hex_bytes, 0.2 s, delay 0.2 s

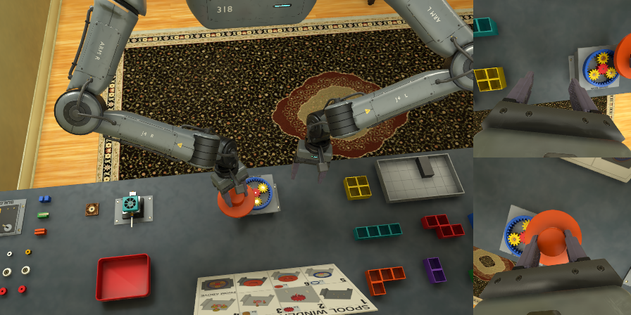R 14 1024 389, 21 94 -28, -80 0 -59, 49. L 228 993 446, -5 95 -30, -99 0 17, 70. Base. Camera 1942, 1 89 45, 100 -1 0

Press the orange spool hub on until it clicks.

80F6FC8648347FF7639717F67F77FB800800800411800800800
